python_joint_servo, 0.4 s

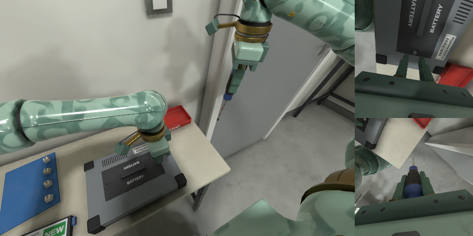R joints 111 70 -75 119 159 -140 -125, 403 -330 274, 1 0 -100, 78 -63 0, 29. L joints 101 -2 -100 94 118 -95 34, 399 -82 83, 0 0 -100, 100 0 0, 24. Torso joints 270. Base. Camera 166 -36 504, 61 -31 -73, -45 -89 0
right.servo_j([1.935, 1.224, -1.313, 2.079, 2.783, -2.444, -2.178])
right.gripper.move(0.029)
left.servo_j([1.754, -0.030, -1.751, 1.635, 2.058, -1.663, 0.602])
left.gripper.move(0.024)
torso.move(0.270)
base.move(0.000, 0.000, 0.000)

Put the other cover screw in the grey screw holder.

right.servo_j([1.936, 1.224, -1.314, 2.079, 2.784, -2.445, -2.177])
right.gripper.move(0.000)
left.servo_j([1.710, -0.038, -1.771, 1.611, 2.007, -1.640, 0.586])
